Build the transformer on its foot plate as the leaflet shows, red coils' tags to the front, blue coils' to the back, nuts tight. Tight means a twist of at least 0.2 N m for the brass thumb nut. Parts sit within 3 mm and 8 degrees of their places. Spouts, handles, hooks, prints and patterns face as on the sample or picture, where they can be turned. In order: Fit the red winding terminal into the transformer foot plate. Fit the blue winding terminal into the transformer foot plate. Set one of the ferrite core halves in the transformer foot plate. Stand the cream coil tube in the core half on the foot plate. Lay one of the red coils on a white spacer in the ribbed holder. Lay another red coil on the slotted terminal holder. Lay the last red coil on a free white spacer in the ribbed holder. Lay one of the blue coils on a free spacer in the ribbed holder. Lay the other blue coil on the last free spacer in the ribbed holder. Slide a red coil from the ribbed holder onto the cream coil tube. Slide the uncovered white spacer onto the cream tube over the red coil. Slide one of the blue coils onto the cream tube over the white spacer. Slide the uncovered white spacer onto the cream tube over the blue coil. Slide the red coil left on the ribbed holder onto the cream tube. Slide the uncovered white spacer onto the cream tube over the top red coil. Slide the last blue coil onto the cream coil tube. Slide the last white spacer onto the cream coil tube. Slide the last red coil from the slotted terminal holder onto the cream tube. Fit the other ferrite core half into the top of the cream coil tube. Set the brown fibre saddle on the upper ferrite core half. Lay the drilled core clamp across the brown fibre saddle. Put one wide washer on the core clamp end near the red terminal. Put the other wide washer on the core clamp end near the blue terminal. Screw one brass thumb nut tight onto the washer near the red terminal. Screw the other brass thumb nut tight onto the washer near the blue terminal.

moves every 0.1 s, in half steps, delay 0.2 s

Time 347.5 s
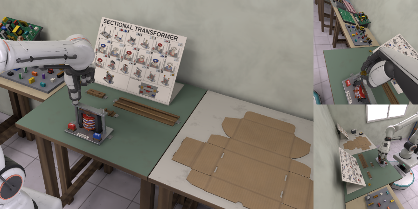C536 R431689520499600499488501599014t522547676i534582678m509582678r486561580l469560572e387600404

R501500498501540496500
R501500498501540498500
R503500499500540500500
R503500499498540499500
R501500498499542497500
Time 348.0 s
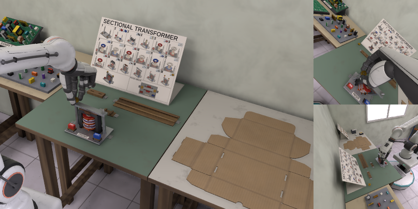C536 R431689520499600500529500596014t522547676i534582678m509582678r486561580l469560572e386602395

R501500498499542497500
R503500499501540498500
R503500499500540500500t500519494
R503500499498548499500
R503500499498558499500
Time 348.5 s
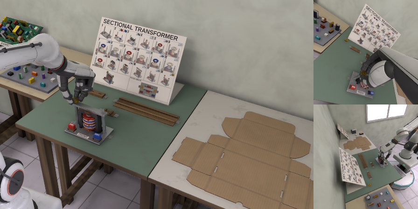C536 R431689520499600501564500577014t523547676i534583678m509582678r486561580l469560572e390602393

R503500499499562497500
R503500499499574497500
R503500497496588499500
R505500498496600500500
R505500498497602501500
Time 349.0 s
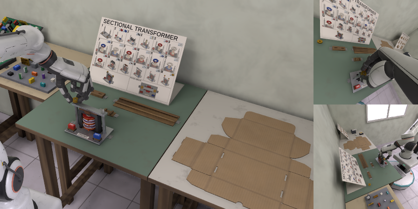C536 R431689520500600501598500521014t522547676i534582678m509582678r486561580l469560572e395599407

R503500497496602499500i498490497m500492497
R503500497496604500500
R503500497497604501500
R503500497497602501500
R503500497497602503500
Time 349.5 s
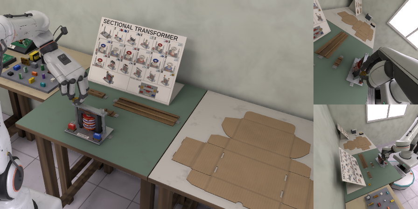C536 R431689520501600501571500429014t521546677i534581678m509582678r486561580l469560572e397601438

R503500497499604504500
R503500497499602504500
R501500496501604503500
R501500496501600503500
R501498496501596503500
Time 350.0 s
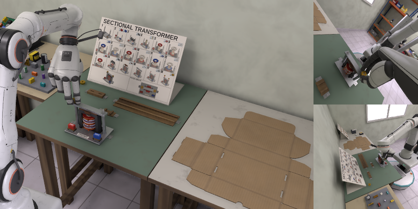C536 R431689520502600500480500402014t520546676i534581678m509582678r486561580l469560572e405608455

R501498496501590503500
R501498496503576503500
R501498498503556503500
R501498498503528503500t504520494i498492497m499491495
hold
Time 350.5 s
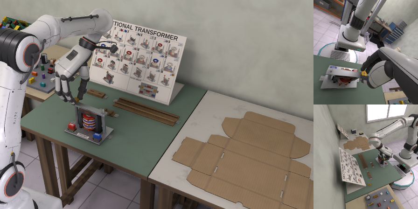C536 R431689519501600498418500442014t519546676i534581678m509582678r486561580l469560572e412608452

R501498498504500501500
hold
Rt505521494m500491496
Rt503513497i499495498m500495498
Rt500502500i500499500m500499500
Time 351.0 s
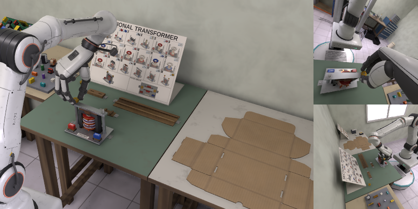C536 R431689520500600499416500445014t520546676i534581678m508582678r486561580l469560572e412607451

Rt499499500i500501500m500501500
Rt500499500i500501500m500502500
Rt500498499i500502499m500502499
Ri500503500m500502500
Rt501493500i500511500m500508500r500498503l501498503
Rt501495500m500508500r500497505l500498505
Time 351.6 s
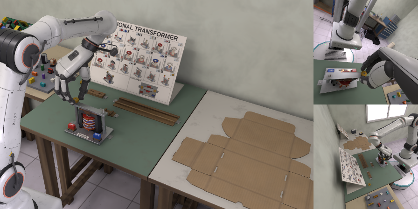C536 R431689520500600499416500445019t520544676i534583678m508585678r486561580l469560572e412607451

Rt501498500i500506500r500497509l501497508
Rr500498508
R501498498500490500500r500500505l500500504
R501498498500464500500r500500503l500500502
R499500497502440501500r500500503l501499503
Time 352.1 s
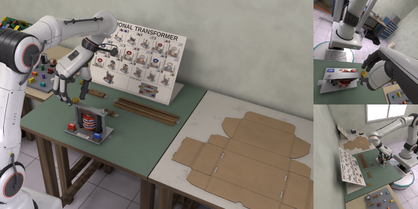C536 R431689520500600500417500444032t521540676i534593678m508593678r486558589l469556580e412607451

R498500499500422500500m501500500l501499503
R498498499498410499500r500499502
R497500501499402497500
R496500499501396498500
R497498497498394499500r500500501
